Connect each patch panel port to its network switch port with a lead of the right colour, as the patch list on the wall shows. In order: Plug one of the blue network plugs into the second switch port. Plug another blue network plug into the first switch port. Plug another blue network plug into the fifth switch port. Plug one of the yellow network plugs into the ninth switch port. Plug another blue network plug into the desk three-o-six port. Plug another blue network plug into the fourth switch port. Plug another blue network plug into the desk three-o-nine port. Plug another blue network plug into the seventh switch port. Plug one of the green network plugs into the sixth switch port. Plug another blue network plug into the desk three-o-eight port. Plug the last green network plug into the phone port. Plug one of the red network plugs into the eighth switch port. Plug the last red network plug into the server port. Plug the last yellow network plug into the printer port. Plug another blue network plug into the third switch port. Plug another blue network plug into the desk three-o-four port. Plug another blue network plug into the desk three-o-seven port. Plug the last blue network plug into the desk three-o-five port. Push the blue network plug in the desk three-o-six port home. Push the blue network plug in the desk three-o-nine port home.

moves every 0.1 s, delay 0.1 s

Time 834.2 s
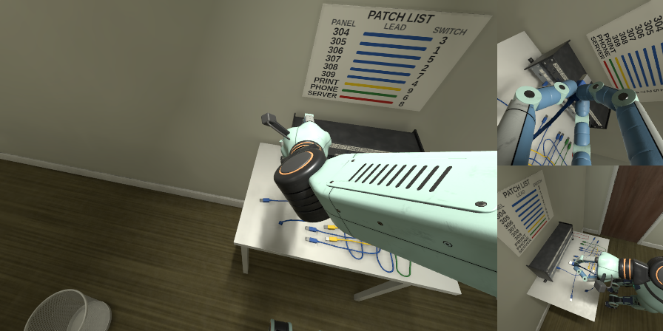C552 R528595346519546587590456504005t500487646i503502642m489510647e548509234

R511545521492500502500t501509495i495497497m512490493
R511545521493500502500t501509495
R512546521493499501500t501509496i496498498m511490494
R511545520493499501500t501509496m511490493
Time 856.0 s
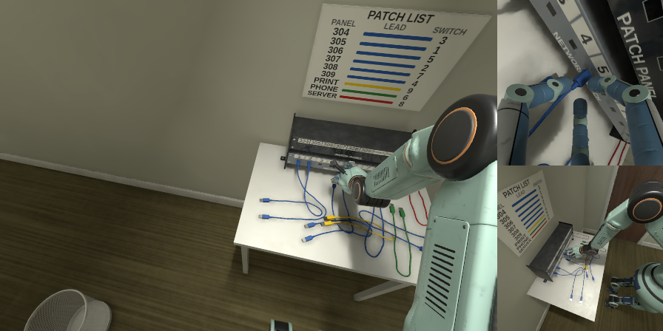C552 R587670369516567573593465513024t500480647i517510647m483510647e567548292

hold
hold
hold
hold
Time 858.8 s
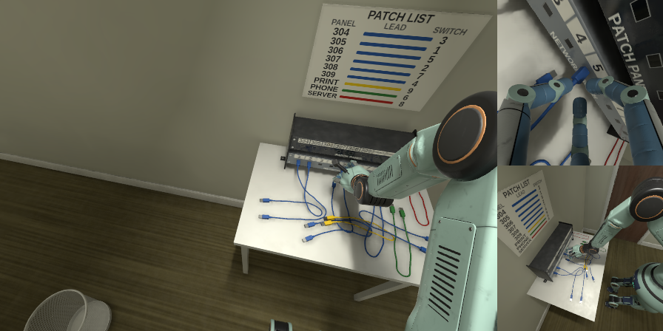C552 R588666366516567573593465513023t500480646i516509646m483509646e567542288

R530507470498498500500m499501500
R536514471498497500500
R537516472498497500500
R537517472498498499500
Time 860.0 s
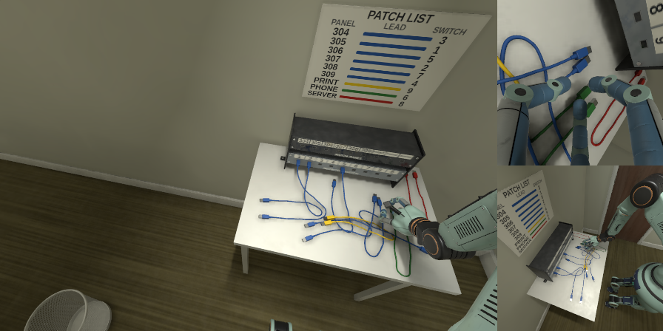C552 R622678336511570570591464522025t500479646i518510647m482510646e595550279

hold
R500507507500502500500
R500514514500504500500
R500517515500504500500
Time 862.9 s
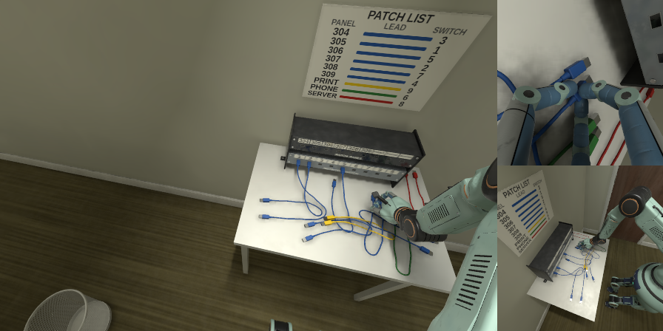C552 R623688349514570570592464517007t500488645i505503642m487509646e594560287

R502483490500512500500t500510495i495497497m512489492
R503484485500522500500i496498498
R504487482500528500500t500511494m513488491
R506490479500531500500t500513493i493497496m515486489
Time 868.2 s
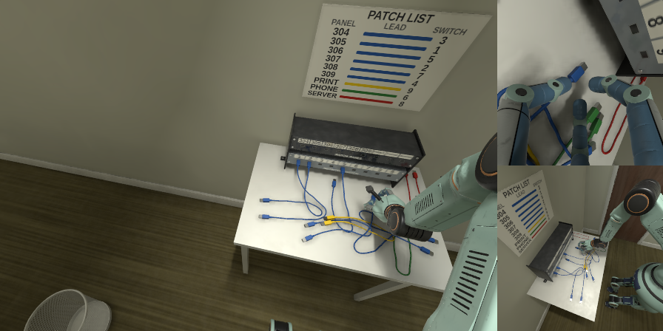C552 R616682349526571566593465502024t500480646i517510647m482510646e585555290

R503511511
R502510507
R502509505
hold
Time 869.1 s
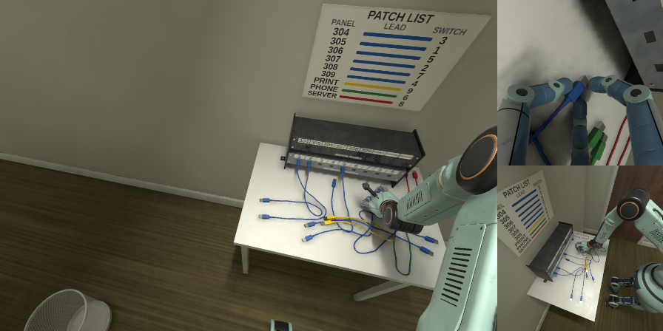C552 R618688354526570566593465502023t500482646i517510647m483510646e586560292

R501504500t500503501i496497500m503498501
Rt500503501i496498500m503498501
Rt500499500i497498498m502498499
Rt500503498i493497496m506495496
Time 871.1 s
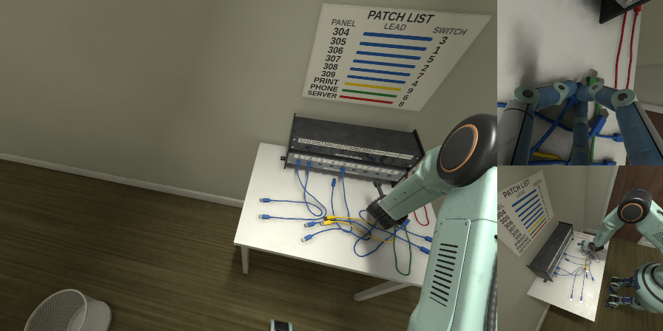C552 R626685341559571540578465447004t500487645i502501641m488508645e577557295

R501505497t500509495i500501500m510486492
R500502499
Ri500501500
Rt500510495
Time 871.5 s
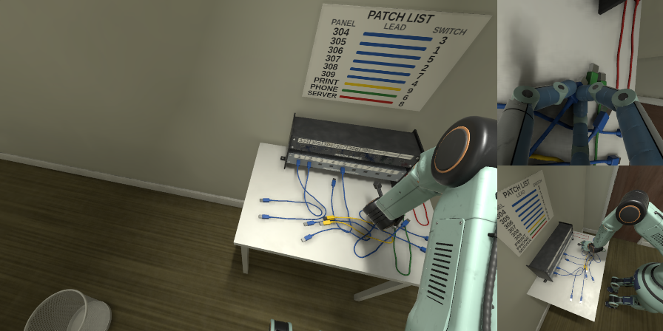C552 R626687340560570538576465446005t500486645i503502641m488508645e577559296

hold
hold
Rt500508496i501500500m508489494
Rt500503499i500500501m503496498
Rt500499500i501501500m499500500
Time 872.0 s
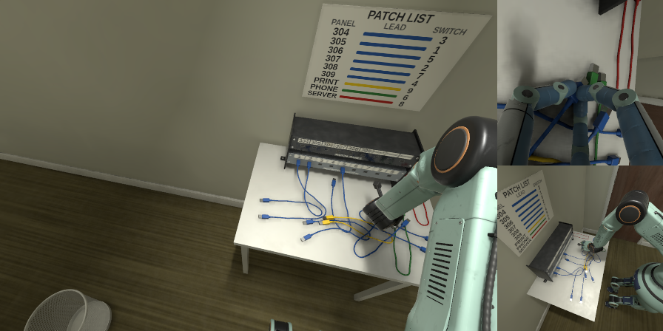C552 R626687340560570538576465446005t500486645i503502641m488508645e577559296

Rt500497500i503502500m497501500
Rt500496500i504502500m497501500
hold
hold
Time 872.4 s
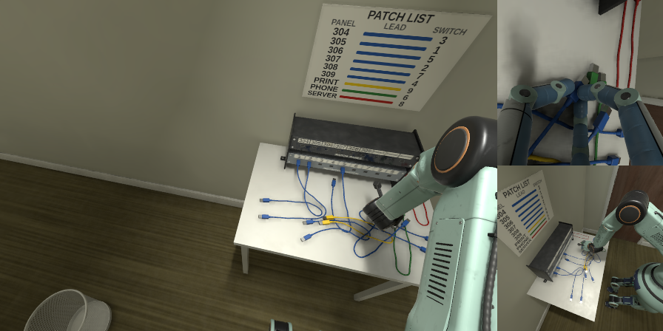C552 R626687340560570538576465446012t500483646i506504641m485509646e577558296

Rt500499500i506504502
Rt500499501i508505504m499501501
Rt500498501i509505504m498501501
hold
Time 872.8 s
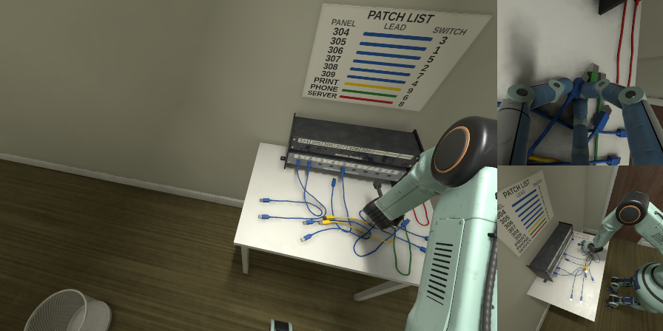C552 R626687340560570538576465446019t500481646i512507644m484510646e577558296

Ri504502502
hold
R500499500i502501501
R500492500
R499484500500499500500
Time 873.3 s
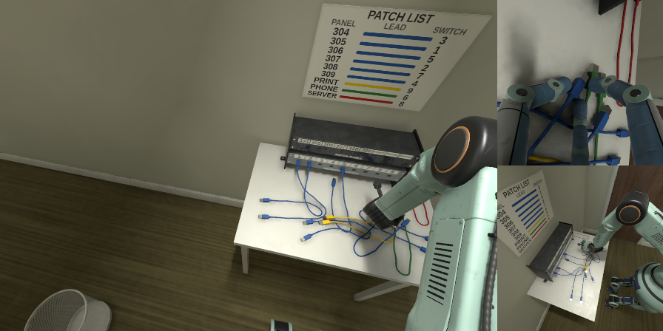C552 R626686340560570538576465446024t500480647i517510647m483510647e577557295

R496480499500492500500
R493480499500483500500
R489486498499476500500
R487493497499471500500
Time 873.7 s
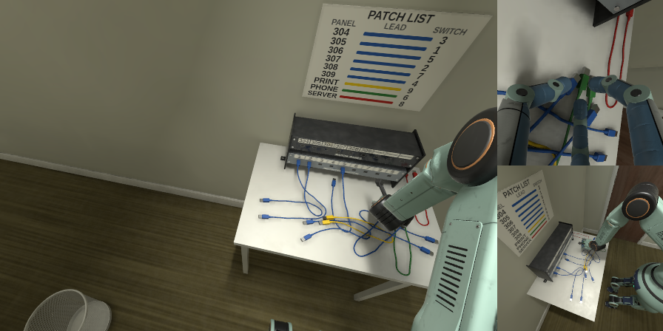C552 R623678340553570548584464460025t500480647i518510647m483510647e578549289

R486498497500469500500
R485499497500469501500
R485499497500469501500
R486498498500469500500
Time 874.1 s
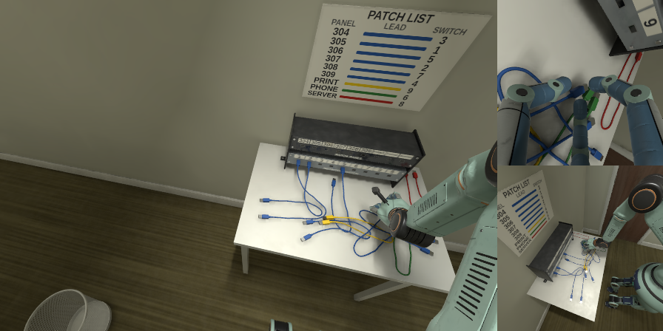C552 R616677340527571565593464500025t500480647i518510647m482510647e586547284

R486498498500469501500
R486499498500468501500
R486499498500468501500
R486498499500468500500
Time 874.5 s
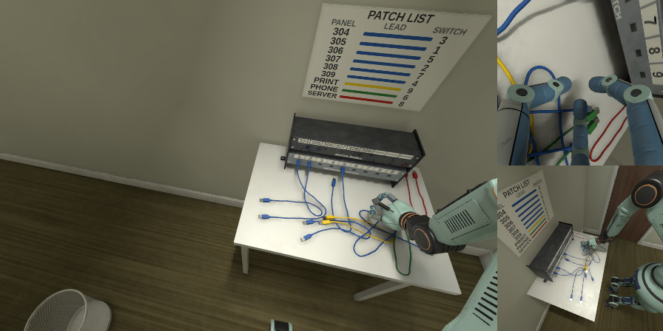C552 R609676339496571571584464541025t500480647i518510647m482510647e593548279

R486498498500469500500
R486499499500469501500
R486499499500469501500
R486499499500469500500
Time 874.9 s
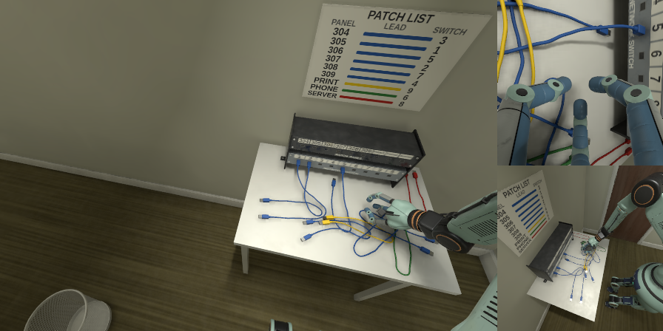C552 R602675338465571562557464574025t500480647i518510647m482510647e597551279

R486499499499469500500
R486499500499469500500
R485499500500469500500
R485499500500469500500
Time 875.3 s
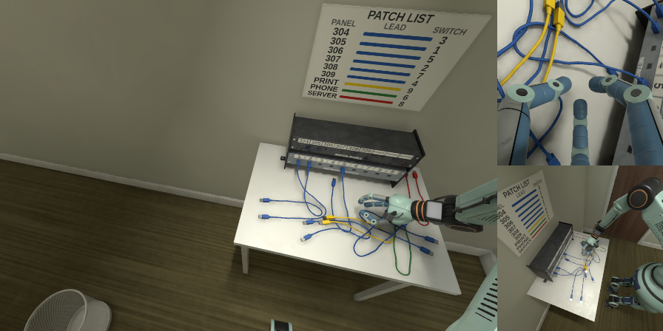C552 R595674337441571539518464592025t500480647i518510647m482510647e597556283

R485499500499470500500
R485499500499470500500
R484501500500470501500
R485502501500471501500
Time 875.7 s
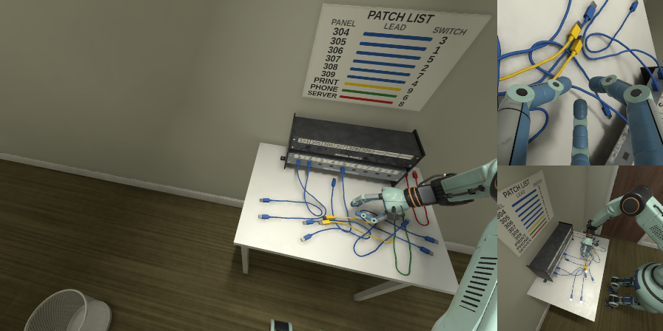C552 R588674336430571509476465590025t500480647i518510647m482510647e595564289

R489506501500479500500
R493510500500488500500
R497508499
R499503500500499500500
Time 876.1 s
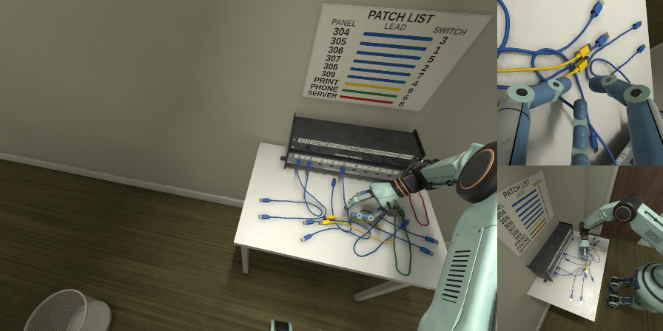C552 R584677336430571490453465581025t500480647i518510647m482510647e593570293

hold
hold
R499501501497501498500
R497503502494503497500
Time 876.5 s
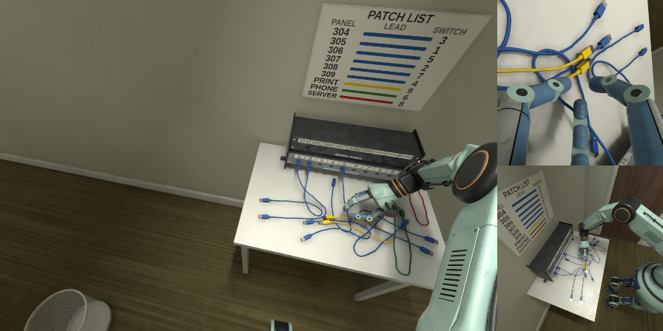C552 R584677336430571490453465581025t500480647i518510647m482510647e592570294

R494505503490505495500
R493506504487506493500
R492506504486506492500
R492507504487506492500
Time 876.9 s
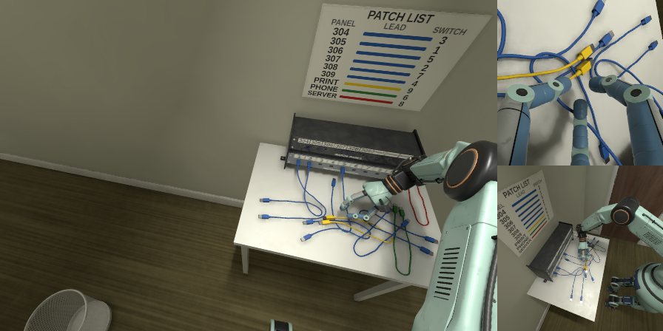C552 R582679337435574483457483589025t500480647i518510647m482510647e589571296

R493507503488505493500
R494508502490504495500
R494510499494503497500
R495512496
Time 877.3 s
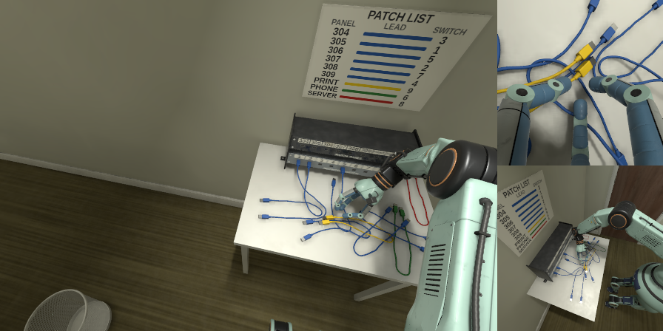C552 R579683338441577475462501593025t500480647i518510647m483511647e586574299

R492509497
R489505498m499499500
R487502498
R488502498
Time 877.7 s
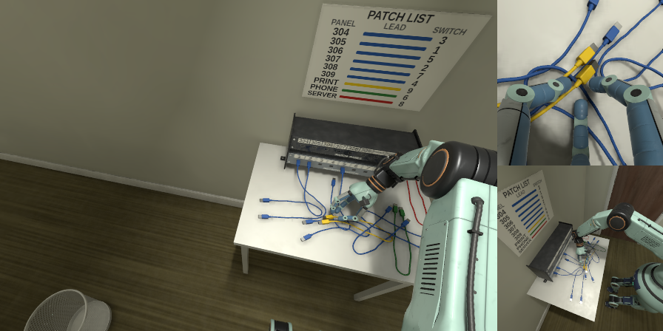C552 R575686337441577475463502593025t500480647i518510647m482511647e584574300

R489502498
R490502498m500498500
R493502498
Rm500498500
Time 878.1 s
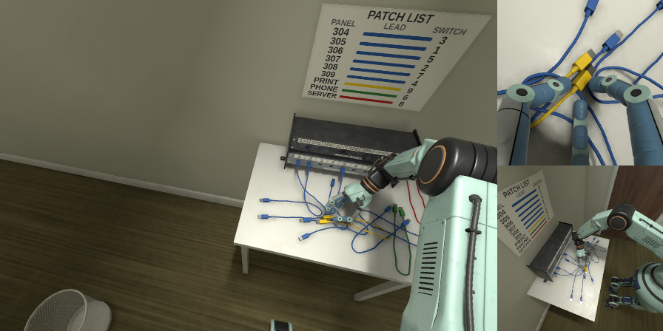C552 R571686336441577475463502593025t500480647i518510647m483510646e582573300

R499501500m499499500
hold
hold
R499500499t500505500i496497500m503498501
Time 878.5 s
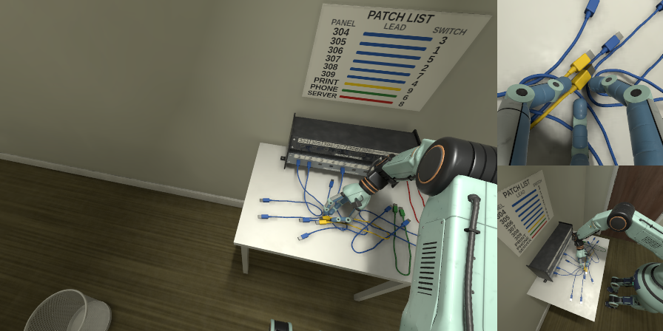C552 R571686336441577475463502593024t500480647i518510647m483509646e582573300

R499500498
Rt500505500i495497500m504498500
Rt500505500i495497500m505497500
Rt500505500i495497500m505497500
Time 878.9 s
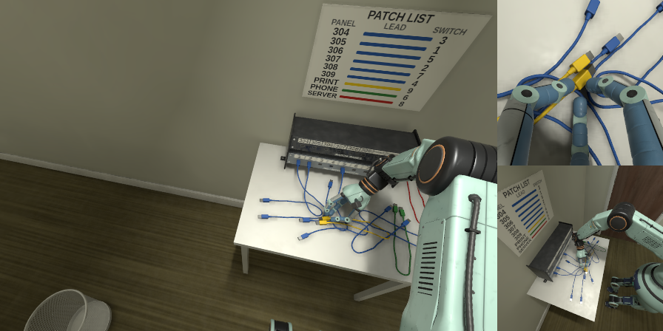C552 R570686336441577475463502593016t500485647i514508647m486508647e582572300

Rt500503499i496498498m505497498
Rt500507497i492496496m508495496
Rt500501500i499500500m501499500
Ri501501501m499501501
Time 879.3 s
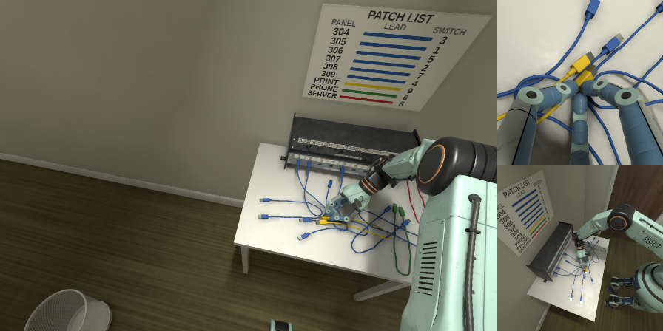C552 R570686336441577475463502593002t500490645i507504645m493504645e582572300

Rt500501500i499499500m502499500
Rt500505498i494497497m506497497
Rt500500501i500500501m500500501
Rt500499501m498501501
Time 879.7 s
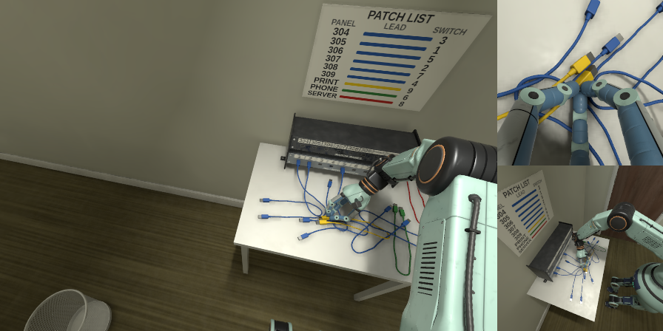C552 R570686336441577475463502593000t500492646i507504645m493504645e582572300

Rt500498501
hold
hold
R500500499503499500500t500496500i503502500m497502500
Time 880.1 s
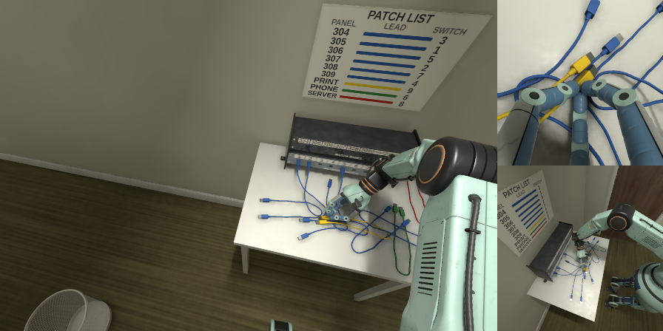C552 R570686336441577475463502593004t500490647i509505647m491505647e582572300

R499499498507498500500t500482500i513508500m487508500
R499498498508498500500t500475499i517510500m483510500
R499499498508498500500t500482499m483510500
R499499498508497500500i509505500m486508500
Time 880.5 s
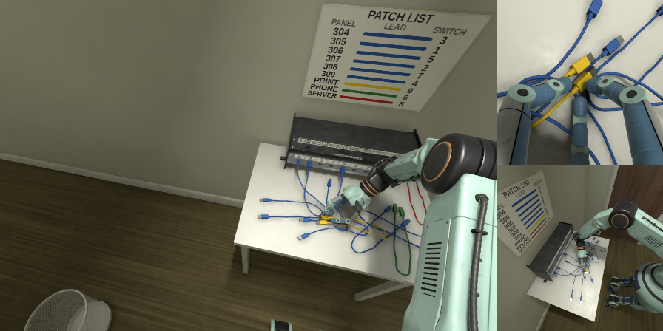C552 R570686335441579480461494592033t500472646i520512647m482510646e582568298

R500499498508497500500m488507501
R500499498508498501500m489506502
R499499498507498501500t500499501m491505502
R499499498506498500500t500500501
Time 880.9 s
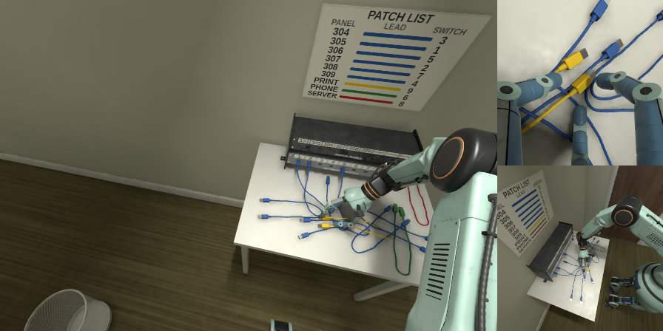C552 R570685334441580488458482589047t500468646i526515647m473515645e582564297

R499499498506498500500
Rt500500501m496503502
R499500499t500500501m499502502
R499500499m500501501
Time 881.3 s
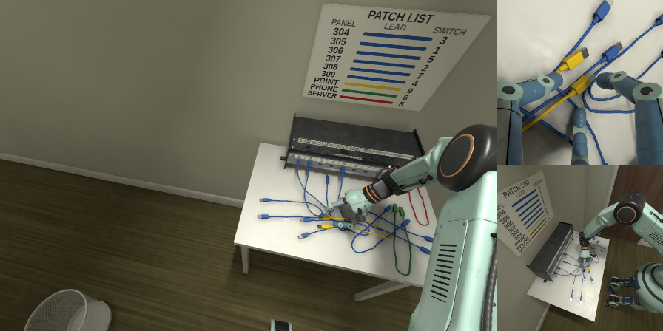C552 R569685334442581492456477587049t500469647i526515647m469517647e582562296

R498500499m501501501
R499501499m502500500
Rt500501500m503499500
Rm503498500
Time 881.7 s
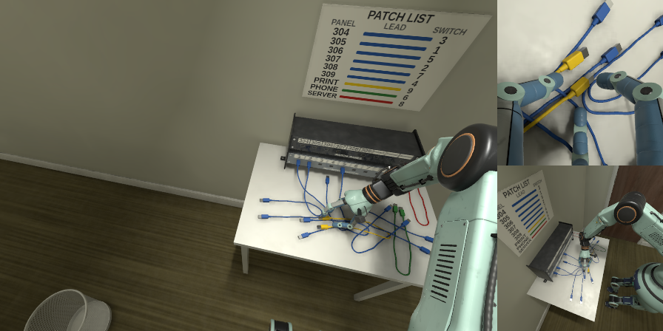C552 R569685333442581492456477587048t500469647i526515647m470518648e582562295

Rm503498500
Rm503497499
hold
Rt500506500i495497500m506495499
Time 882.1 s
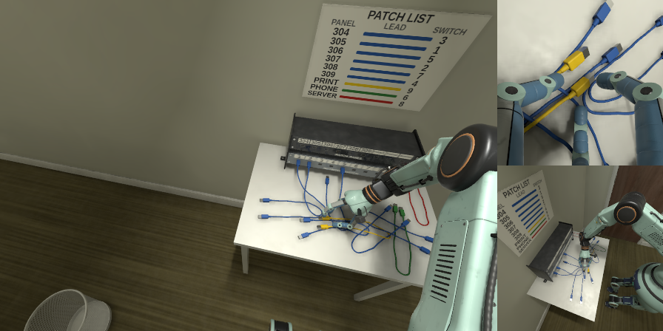C552 R569685333442581492456477587045t500470647i526515647m473516647e582562296

R501498501497502501500m505497500
R501497502495504503500t500506500m505497500
R498498502494505504500t500505500i495497500m505497500
R495500502494505504500t500504499i496498499m504498499
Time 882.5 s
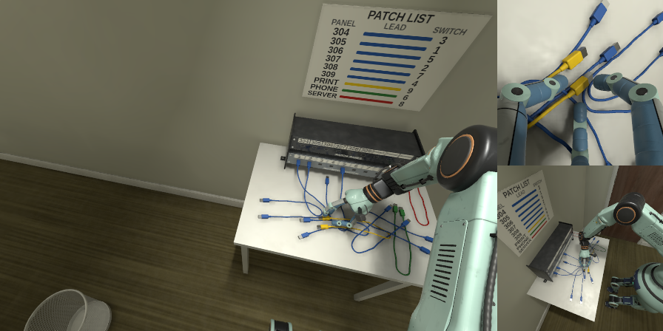C552 R569684334439579490460480589033t500476647i522513647m478513647e583564296

R494502502495504503500t500511495i486492494m513492494
R496504502496503502500t500504498i495497498m505497498
R498505501t500508497i490494495m510494495
R499505500t500495503i505503503m495503503
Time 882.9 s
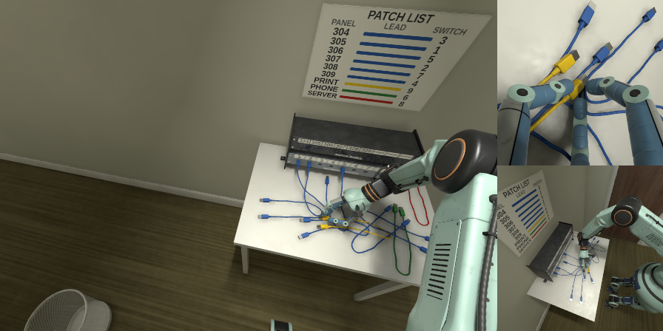C552 R567685334435575488465485593014t500484644i512507644m487507644e583567297

R500503500i506503503
Rm492505505
Rm496502502
hold
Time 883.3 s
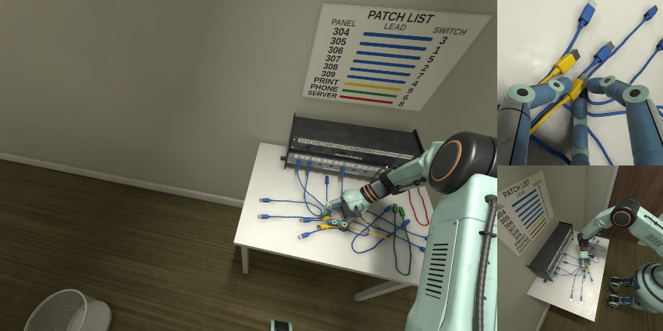C552 R567686334435575488465485593024t500480647i517510646m483510647e583568298

hold
Rt500506500i496498500m505497500
hold
hold
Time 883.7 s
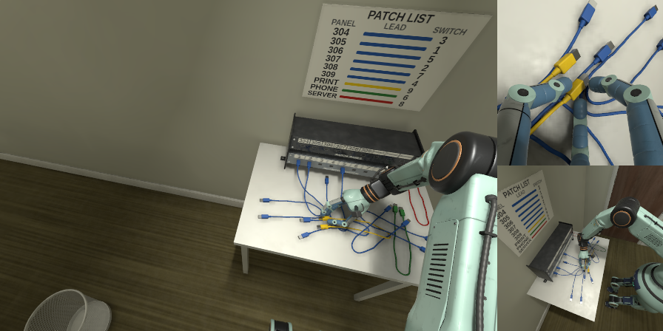C552 R567686334435575488465485593019t500484647i516509647m485509647e583568298

Rt500501500i496498500
Rt500503499i498499499m504497498
Rt500507497i494496497m508495496
Rt500511495i491495494m512492493
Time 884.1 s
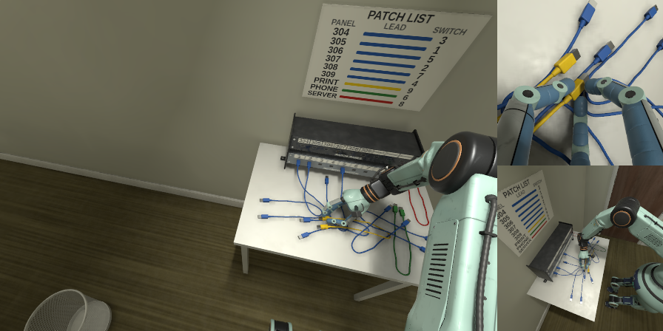C552 R567686334435575488465485593014t500485647i512507646m487509647e583568298

Ri491495495m512492493
hold
Ri498499499
Rm507491495
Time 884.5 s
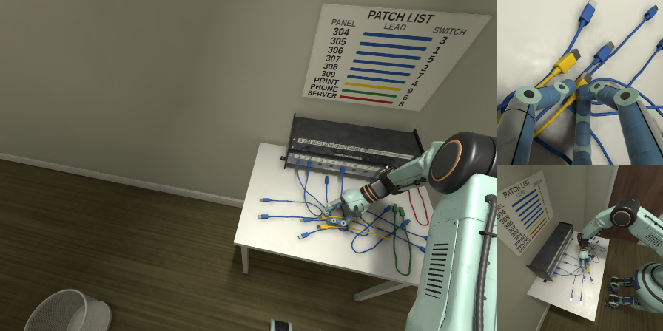C552 R567686334435575488465485593005t500486647i504502641m492510645e583568298

hold
hold
R502492500t500513494i495497497m512488492
R505485499502502501500t500515492i492496495m514486490
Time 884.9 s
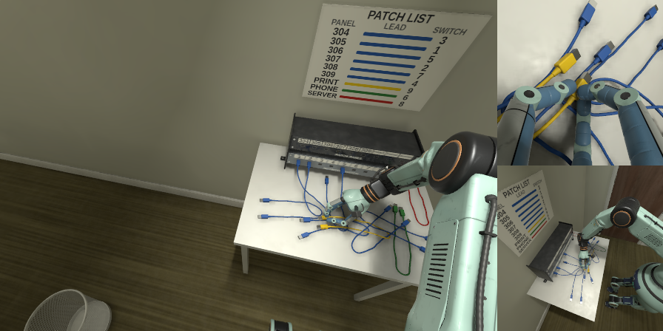C552 R567685334435575488465485593005t500486646i504502641m492510645e583567297

R510482493508510502500i492495495
R515482488513518504500i494496496
R523482488513524503500t500514493i496498498m512486491
R528484492510528502500
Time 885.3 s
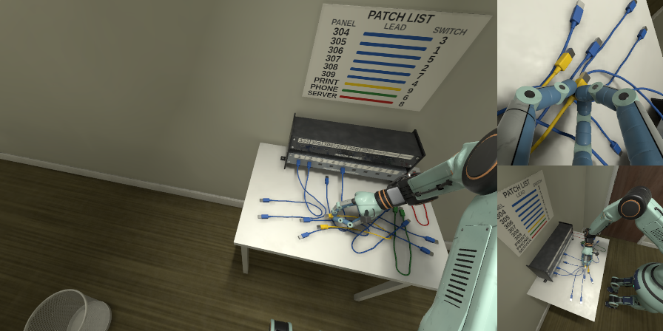C552 R574677332433573515489470595000t500489645i502501640m494510645e589556288

R532488498506530501500t500511495m509488493
R534491503502531501500t500509495i498499499m508489493
R536492505500531500500t500508496i499500500m507489494
R536492506500531500500t500507497i501501501m506490495
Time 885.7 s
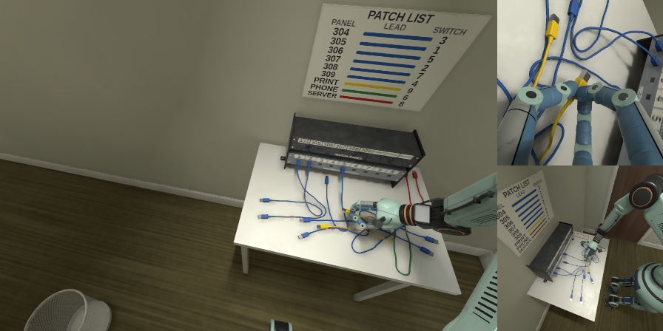C552 R589672333447571547532465588000t500489645i502501640m494510645e594549279

R536492507501531500500t500506497i502501502m505491496
R537492508500532500500m504491496
R539490510500532499500t500505498i503502502m503492497
R541490513500531499500t500504498i504502502m503493497
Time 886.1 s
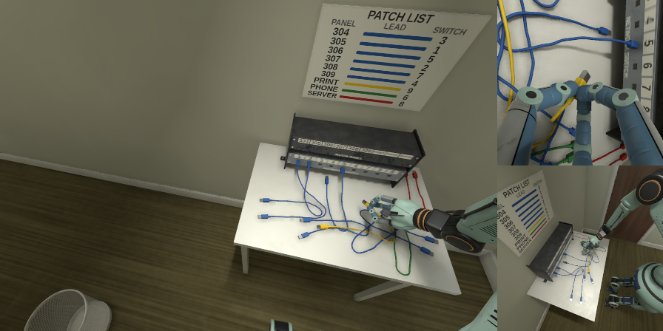C552 R605669337474571566568465564002t500489646i503502641m493510646e594544275

R543489516500531500500t500503498m502493497
R541490518501530500500t500503499i504502503
R535497524503527499500
R528505530505523499500t500505498i499500500m506493496
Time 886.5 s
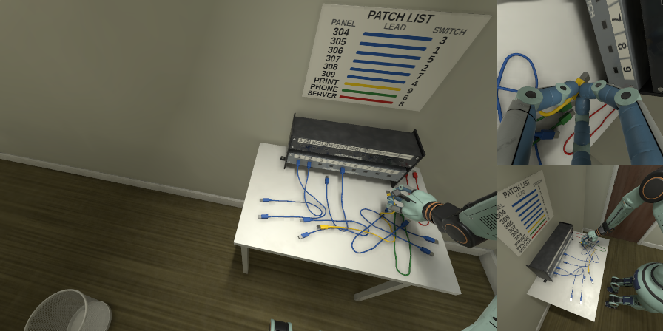C552 R624666345504570572589465529005t500489646i507504644m490508646e592543276

R515514532506515498500
R505518532507508498500t500504498i499500499m505494496
R501513527t500502499i501501500m504495497
R502505521i502501501
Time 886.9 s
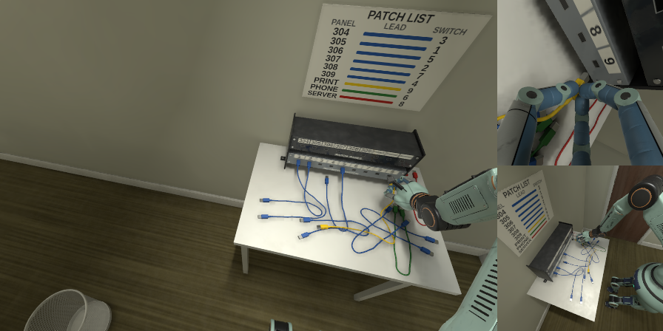C552 R629671357516564575592462512005t500489646i506504643m490509646e592552283

R501500512t500501499i503501501m503495498
Ri503501501m503496498
hold
hold
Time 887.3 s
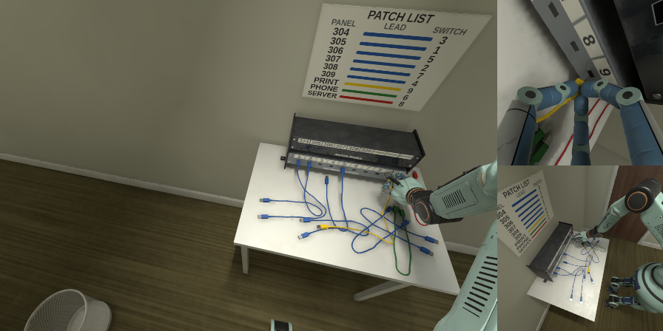C552 R629671361516564575592462512008t500489646i509505644m489508646e592553285

R496504499498501500500t500503499i499499500m505496497
R491508497495502501500i498499499m505495497
R488510496494503501500
R488511497494503501500
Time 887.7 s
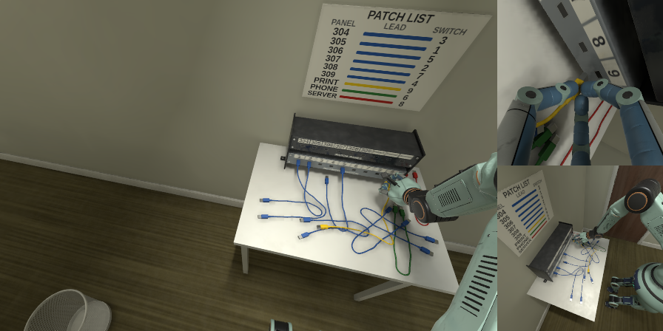C552 R626674359518568571592463512006t500489646i508504644m490508646e590553286

R489512499496503501500
R490513500498503501500
R491513501500503500500m504496497
R492513501500502500500t500502499i501501501
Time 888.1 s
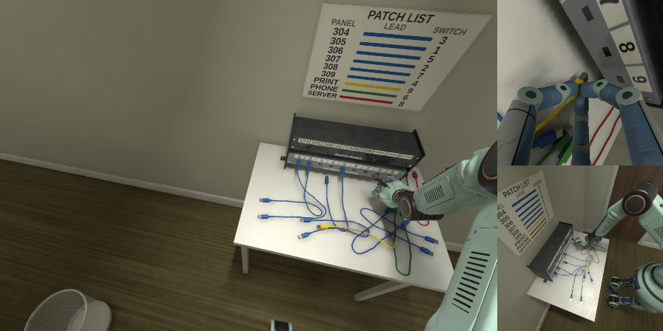C552 R622680359520571568593465509006t500489646i508504643m490508646e587556289

R494511501500501500500
R497510500500501500500m504496498
R498509500
R499507500
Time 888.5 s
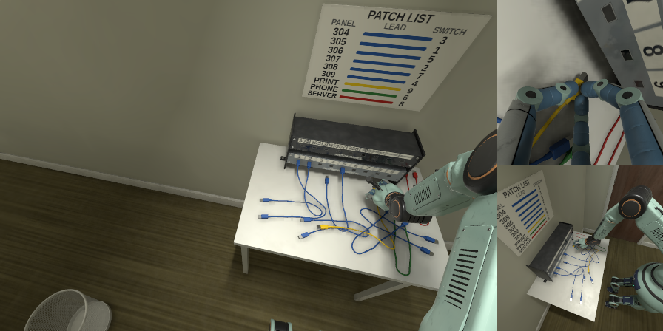C552 R620684359521571567593465508007t500489646i508505644m490508646e587559291

R500504500
R500502500
hold
Rm503496498
